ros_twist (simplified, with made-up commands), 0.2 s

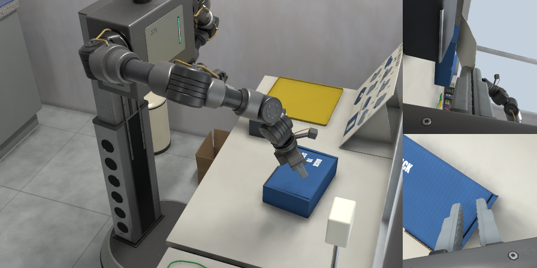R 676 -100 165, 31 31 -90, 71 -70 0, 18. L 260 248 130, 97 -22 -5, 5 -1 100, 0. Base. Camera 1109 -1316 1252, -44 67 -59, 85 52 -4

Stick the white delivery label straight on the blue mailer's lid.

right_twist: {linear: {x: 0.000, y: 0.000, z: 0.000}, angular: {x: 0.00, y: 0.00, z: 0.00}}
right_gripper: {position: 0.018}
left_twist: {linear: {x: 0.044, y: -0.036, z: 0.000}, angular: {x: 0.00, y: 0.00, z: -0.02}}
left_gripper: {position: 0.000}
cmd_vel: {linear: {x: 0.000, y: 0.000}, angular: {z: 0.00}}
